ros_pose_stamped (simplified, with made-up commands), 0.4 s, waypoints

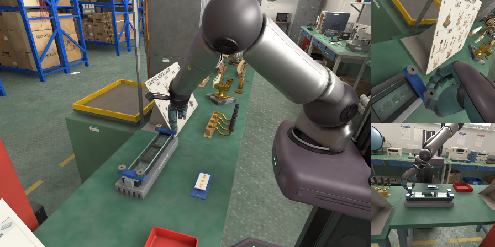R 521 -145 920, -1 0 -100, 41 -91 0, 16, tips 15 31 124, 24 62 125, 5 62 125, -10 42 56, -22 42 51. Base. Camera 258 587 1376, 24 -84 -49, -95 -30 4
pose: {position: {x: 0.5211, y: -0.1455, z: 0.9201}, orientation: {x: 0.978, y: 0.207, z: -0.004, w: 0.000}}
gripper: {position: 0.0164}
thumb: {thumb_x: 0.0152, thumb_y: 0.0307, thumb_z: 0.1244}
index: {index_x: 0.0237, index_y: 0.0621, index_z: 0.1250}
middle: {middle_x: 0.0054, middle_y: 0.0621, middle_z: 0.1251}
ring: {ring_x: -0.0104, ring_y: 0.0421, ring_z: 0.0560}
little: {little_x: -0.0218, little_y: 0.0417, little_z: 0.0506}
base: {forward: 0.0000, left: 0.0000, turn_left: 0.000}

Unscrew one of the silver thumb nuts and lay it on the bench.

pose: {position: {x: 0.5197, y: -0.1458, z: 0.9438}, orientation: {x: 0.979, y: 0.203, z: -0.002, w: -0.001}}
gripper: {position: 0.0017}
thumb: {thumb_x: 0.0151, thumb_y: 0.0486, thumb_z: 0.1192}
index: {index_x: 0.0227, index_y: 0.0546, index_z: 0.1229}
middle: {middle_x: 0.0054, middle_y: 0.0536, middle_z: 0.1216}
ring: {ring_x: -0.0106, ring_y: 0.0423, ring_z: 0.0558}
little: {little_x: -0.0214, little_y: 0.0417, little_z: 0.0506}
base: {forward: -0.0001, left: -0.0002, turn_left: 0.000}
